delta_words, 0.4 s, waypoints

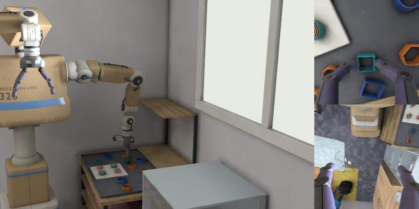R -487 268 1426, 0 100 0, 90 0 43, 126, tips 0 -74 146, 0 74 147. L -160 758 1976, 0 100 0, -4 0 100, 33, tips 0 25 146, 0 -25 147. Base. Camera 781, 0 21 98, 100 -1 0

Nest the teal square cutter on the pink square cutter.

R right 0 tipaway 0 L left 5 up 40 near 17 ccw 2 close 17t500491497i500514496 B500500500
